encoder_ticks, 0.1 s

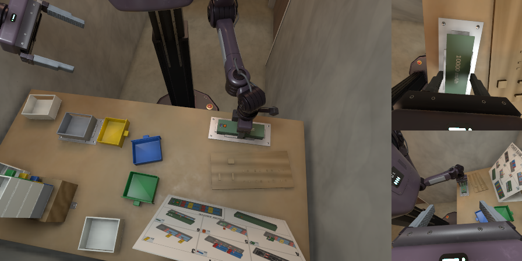R joints -38 73 59 141 -69 45 -109, 299 -174 449, 1 81 -59, 97 -14 -19, 110. L joints -16 -3 5 104 23 -87 50, 358 272 39, 0 0 -100, 98 -20 0, 65. Torso joints 875. Base. Camera 692 113 806, -40 -3 -92, 4 100 -5
1611,2881,2725,3650,1262,2561,811,110,1865,2018,2101,3233,2313,1053,2613,65,875,0,0,2048

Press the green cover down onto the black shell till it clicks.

1611,2882,2724,3649,1263,2561,811,110,1862,2032,2091,3259,2320,1025,2621,65,875,0,0,2048
